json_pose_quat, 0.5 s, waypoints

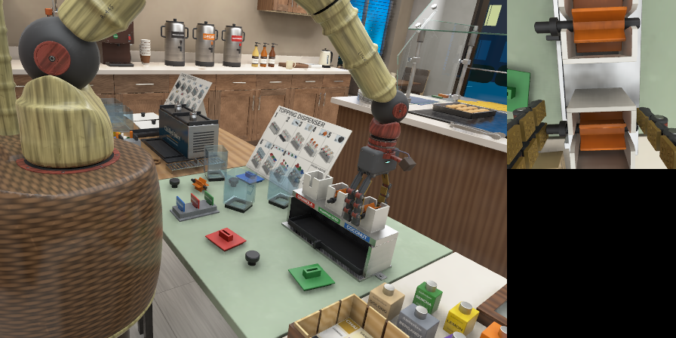R 626 -347 911, 0 0 -100, 99 -17 0, 98. Base. Camera -195 -728 1337, 67 65 -36, 72 -69 8
{"arm": {"position": [0.626, -0.347, 0.911], "rotation": [0.003, -0.764, -0.646, 0.000], "gripper": 0.098}, "base": [0.000, 0.000, 0.000]}

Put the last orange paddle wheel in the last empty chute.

{"arm": {"position": [0.626, -0.347, 0.912], "rotation": [0.002, -0.764, -0.645, -0.001], "gripper": 0.112}}
